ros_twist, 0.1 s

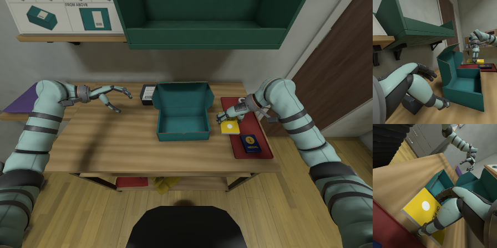R 495 -182 890, 15 -1 -99, 1 100 -1, 70, tips 13 -3 105, 17 79 105, 3 79 105. L 538 255 958, -14 -66 -73, -74 57 -37, 59, tips 13 -4 105, 18 -75 105, 3 -75 105. Base. Head 0 43. Camera 167 0 1313, 60 0 -80, 0 -100 0

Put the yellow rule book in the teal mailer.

right_twist: {linear: {x: 0.014, y: 0.230, z: 0.012}, angular: {x: 0.01, y: -0.16, z: 0.06}}
right_gripper: {position: 0.055}
right_thumb: {thumb_x: 0.000, thumb_y: 0.000, thumb_z: 0.000}
right_index: {index_x: 0.000, index_y: 0.000, index_z: 0.000}
right_middle: {middle_x: 0.000, middle_y: 0.000, middle_z: 0.000}
left_twist: {linear: {x: 0.000, y: 0.000, z: 0.000}, angular: {x: 0.00, y: 0.00, z: 0.00}}
left_gripper: {position: 0.059}
left_thumb: {thumb_x: 0.000, thumb_y: 0.000, thumb_z: 0.000}
left_index: {index_x: 0.000, index_y: 0.000, index_z: 0.000}
left_middle: {middle_x: 0.000, middle_y: 0.000, middle_z: 0.000}
cmd_vel: {linear: {x: 0.000, y: 0.000}, angular: {z: 0.00}}
head: {pan: 0.00, tilt: 0.00}
